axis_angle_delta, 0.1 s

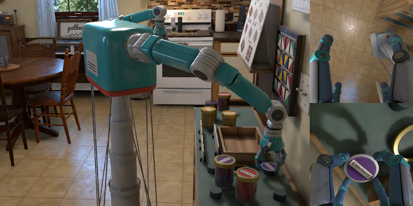R 329 -717 42, 1 1 -100, 18 98 1, 64, tips 0 -38 123, 38 0 123, 0 39 123, -39 0 124. L 390 341 319, 0 0 -100, 53 -85 0, 126, tips 0 73 123, 73 0 123, 0 -73 123, -73 0 123. Base. Camera -527 -1585 687, 39 86 -32, 91 -42 -2

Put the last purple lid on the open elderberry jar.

right position: 0.0 0.0 0.0; gripper: 6.1; thumb: 0.0 0.1 0.0; index: -0.2 0.0 0.0; middle: 0.0 -0.2 0.0; ring: 0.2 0.0 0.0
